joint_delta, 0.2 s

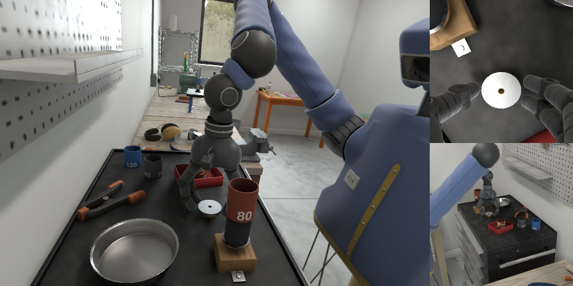R joints 137 15 -114 117 -59 36 -143, 595 49 40, 0 0 -100, 90 -44 0, 59, tips 0 -42 177, 15 40 178, -15 40 178. Torso joints 495. Camera 685 535 385, -16 -92 -36, -99 13 10

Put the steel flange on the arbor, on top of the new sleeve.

R500500501501500500501496t500504500i500496500m500496500
